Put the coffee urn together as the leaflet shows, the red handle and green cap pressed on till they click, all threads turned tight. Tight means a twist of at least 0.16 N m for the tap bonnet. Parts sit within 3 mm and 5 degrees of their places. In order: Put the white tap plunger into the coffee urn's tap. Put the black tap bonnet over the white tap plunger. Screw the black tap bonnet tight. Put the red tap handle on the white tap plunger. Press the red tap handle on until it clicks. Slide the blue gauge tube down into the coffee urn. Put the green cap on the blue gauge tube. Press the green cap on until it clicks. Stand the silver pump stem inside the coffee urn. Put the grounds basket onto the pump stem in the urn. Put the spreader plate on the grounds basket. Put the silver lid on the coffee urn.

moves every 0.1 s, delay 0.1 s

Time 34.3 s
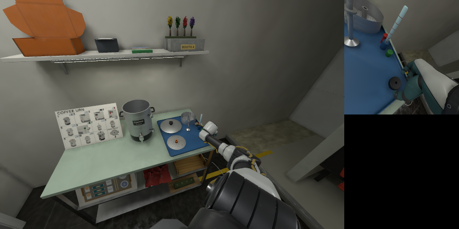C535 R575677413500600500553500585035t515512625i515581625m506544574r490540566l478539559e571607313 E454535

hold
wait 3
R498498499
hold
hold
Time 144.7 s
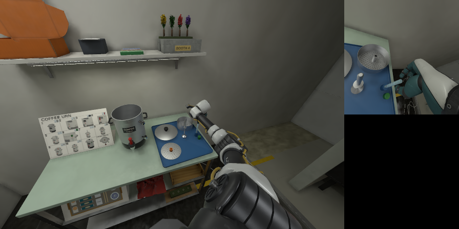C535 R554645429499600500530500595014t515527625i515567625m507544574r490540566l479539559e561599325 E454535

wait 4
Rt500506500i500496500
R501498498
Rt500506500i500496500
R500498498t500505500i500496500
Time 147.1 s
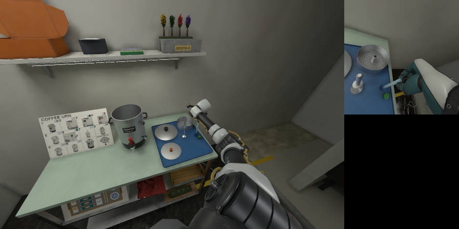C535 R555642429500600500530500595000t515537624i516558625m507544565r490541557l479541552e563598325 E454535

R482464503500499500500
R469463507
R456463509500498500500i502489496r499501499
R450462508
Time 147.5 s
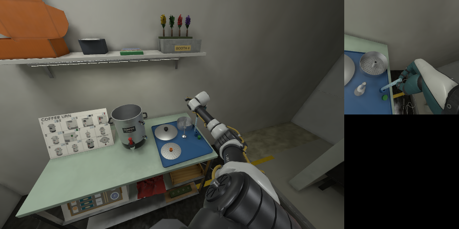C535 R551631431500600500529500596000t515537624i516559626m507545563r490542556l478542551e559595329 E454535

R449461505
R448460502501498500500
R448461497
R449461493500498500500
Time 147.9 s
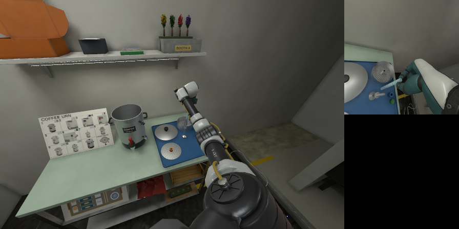C535 R530615434500600500528500596000t515537624i516559625m507545563r490542556l478542551e539594335 E454535

R449462488500498500500
R450463484
R449465480501498500500
R450466476500498500500
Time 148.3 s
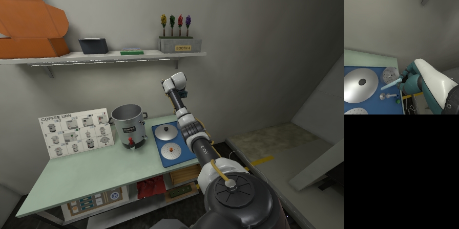C535 R511602430500600500525500597000t515537624i516559625m507545563r490542556l478542551e522591337 E454535

R450469472500497500500
R450471470500497500500
R450474468500497500500
R450476466500497500500
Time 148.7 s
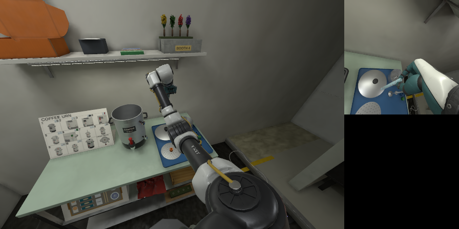C535 R492590421500600501522499598000t515537624i516559625m507545563r490542556l478542551e508589335 E454535

R450479464500496500500
R450482464500496500500
R449485466500496500500
R449487468500496500500
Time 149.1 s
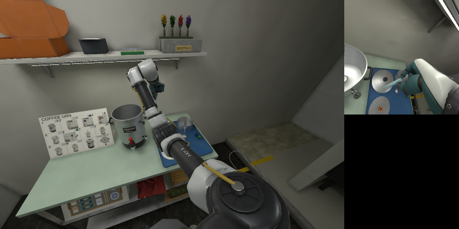C535 R473582408500600501517499598000t515537624i516559625m507545563r490542556l478542551e493588330 E454535

R455491472500497500500
R466497478500497500500
R479500487
R491500494
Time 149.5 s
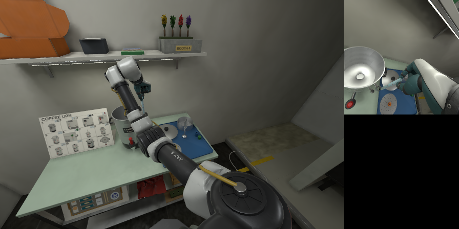C535 R456579398500600502513499599000t515537624i516559625m507545563r490542556l478542551e481586323 E454535

hold
hold
hold
R501497499502500501500
